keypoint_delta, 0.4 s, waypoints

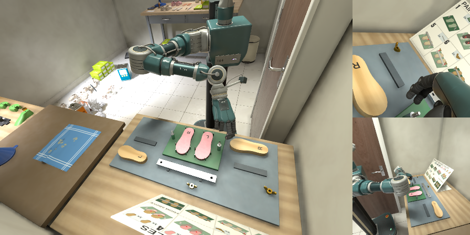R 144 538 452, 0 100 -5, 14 -5 -99, 60, tips 15 9 124, 24 84 126, 6 84 126, -10 40 66, -21 39 59. Base. Camera 647, -8 70 71, 99 12 0

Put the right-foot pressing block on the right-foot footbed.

R597511482534500490457499508t500500500i500500500m500500500r500500500l500500500 B500500500
